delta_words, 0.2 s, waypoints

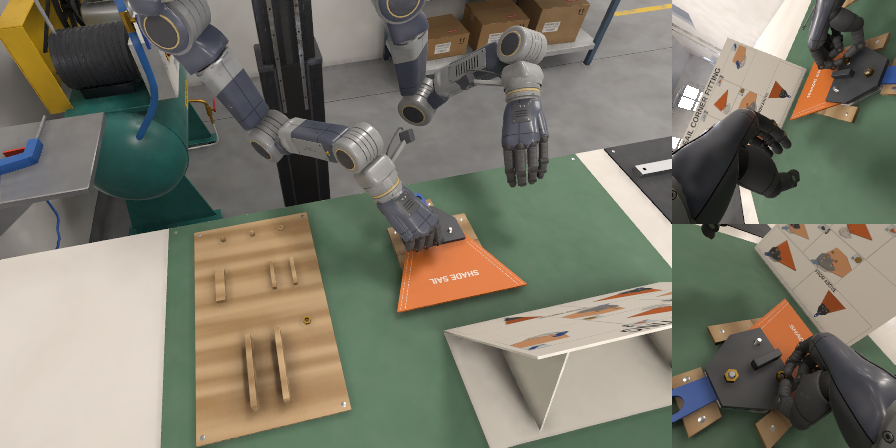R 142 687 499, 14 99 3, 73 -8 -68, 0, tips 17 39 104, 19 57 106, 7 43 69, -10 40 62, -21 39 56. L 334 603 594, 25 93 -29, 33 20 92, 30, tips 15 -24 125, 21 -69 126, 4 -69 125, -12 -70 122, -27 -72 109. Base. Camera 699, -3 78 62, 100 3 0

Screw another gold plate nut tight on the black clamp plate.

R right 2 up 1 away 4 tipaway 3 cw 20 tipleft 1t503509495i501491496m500500497r500500498l500501499 L away 1 tipaway 0 close 1t500500500i500500500m500500500r500500500l500500500 B500500500
